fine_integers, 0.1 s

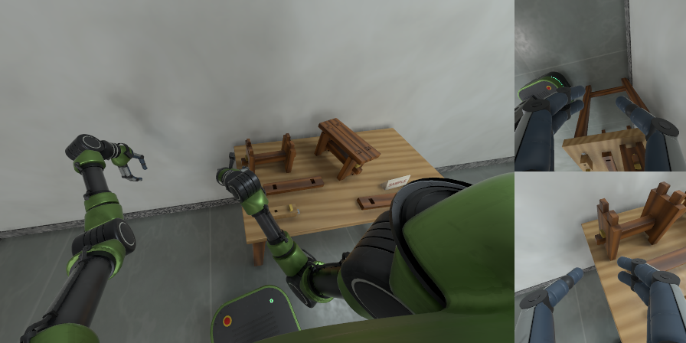R 587 -108 991, 68 -34 -65, -44 -90 1, 48, tips 0 -33 146, 12 32 147, -12 32 147. L 766 290 939, -4 -15 -99, 88 -47 4, 44, tips 0 31 146, 12 -29 147, -12 -31 147. Base. Camera 106 -25 1578, 59 -22 -78, -35 -94 0
58659,-10836,99076,26151,-5961,12077,4789,0,-3284,14554,1151,3199,14696,-1151,3232,14698,76563,28988,93899,25969,15468,-1664,4361,0,3080,14568,1151,-2928,14672,-1152,-3053,14677,0,0,0

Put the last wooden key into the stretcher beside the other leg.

56013,-14334,96989,26287,-8470,9525,4774,0,-3277,14559,1152,3191,14702,-1151,3224,14705,76564,29003,93887,25969,15468,-1667,4386,0,3108,14572,1151,-2919,14656,-1152,-3036,14684,2,-24,-1
